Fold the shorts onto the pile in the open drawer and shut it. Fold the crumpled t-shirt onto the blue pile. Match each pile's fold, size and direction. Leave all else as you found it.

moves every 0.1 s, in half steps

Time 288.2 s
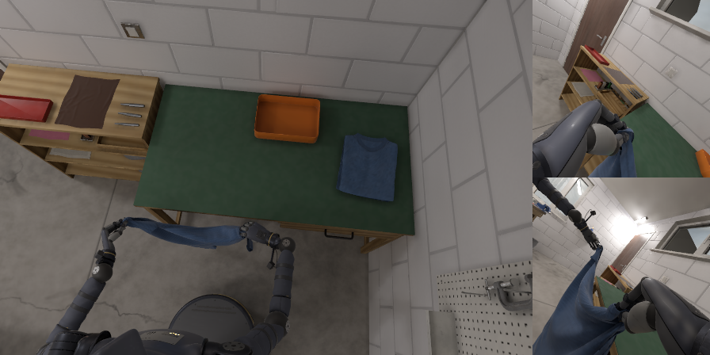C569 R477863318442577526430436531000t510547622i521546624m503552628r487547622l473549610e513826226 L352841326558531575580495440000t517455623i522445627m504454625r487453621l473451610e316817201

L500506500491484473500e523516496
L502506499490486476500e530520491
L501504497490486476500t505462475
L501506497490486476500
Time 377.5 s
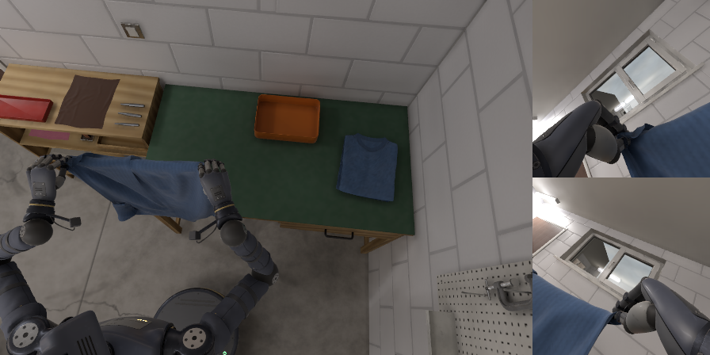C569 R457720339468547582483412544000t514543623i522550625m503548626r488547622l473549610e502792269 L353720346505547588497588453000t516464623i521453625m504457624r487453621l472451609e284766280

hold
hold
hold
hold
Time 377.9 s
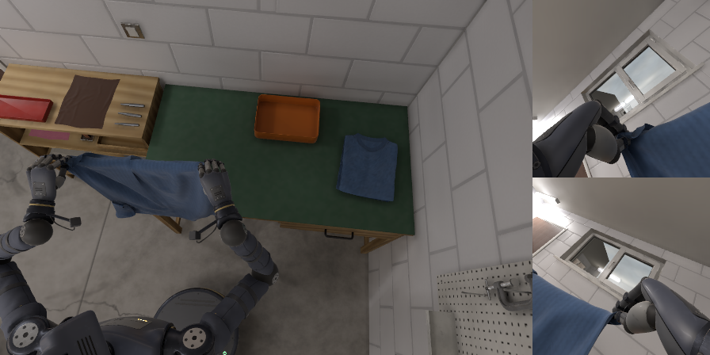C569 R457720339468547582483412544000t514543623i522550626m503548626r488547622l473549610e502792269 L353720346505547588497588453000t516464623i521453625m504457624r487453621l472451609e284766280

hold
hold
hold
hold
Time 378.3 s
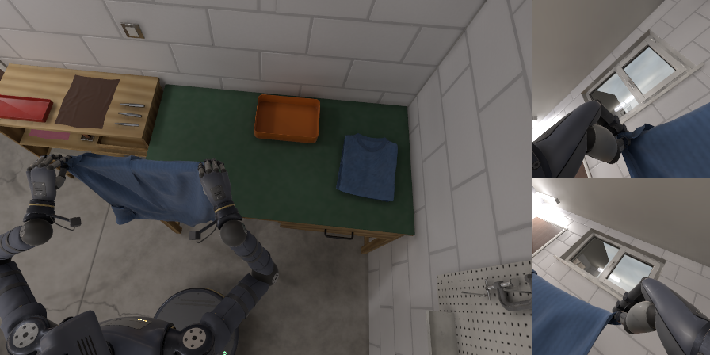C569 R457720339468547582483412544000t514543623i522550625m503548626r488547622l473549610e502792269 L353720346505547588497588453000t516464623i521453625m504457624r487453621l472451609e284766280

hold
hold
hold
hold
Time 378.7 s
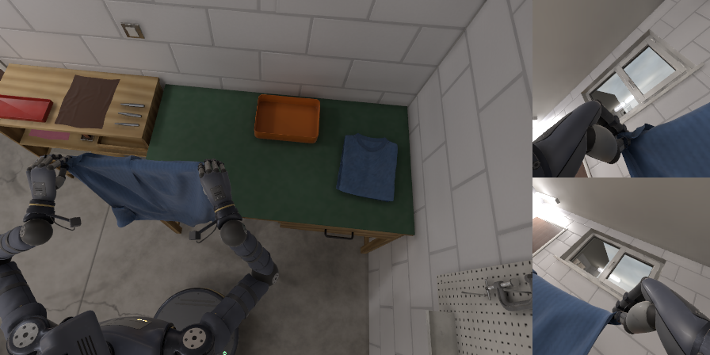C569 R457720339468547582483412544000t514543623i522550625m503548626r488547622l473549610e502792269 L353720346505547588497588453000t516464623i521453625m504457624r487453621l472451609e284766280

hold
hold
R506500499497500499500 L506500499497500499500
R512502497495500499500 L511502498496500500500
